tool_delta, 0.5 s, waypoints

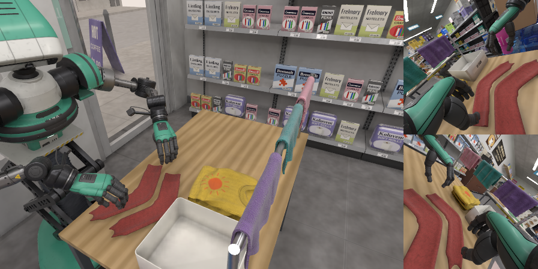R -273 560 498, 26 97 3, 96 -26 12, 39, tips 15 20 124, 21 74 126, 4 74 125, -13 75 121, -28 76 109. L -158 564 705, 1 96 -27, -37 25 89, 38, tips 15 -20 124, 21 -73 125, 4 -74 126, -13 -74 122, -28 -77 110. Base. Camera 666, -1 55 84, 100 2 0

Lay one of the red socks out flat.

R485491527512505479493t500504500i500497499m500498500r500499500l500499500 L480505525486500525498t500499500i500500500m500501500r500502500l500501500 B500500500
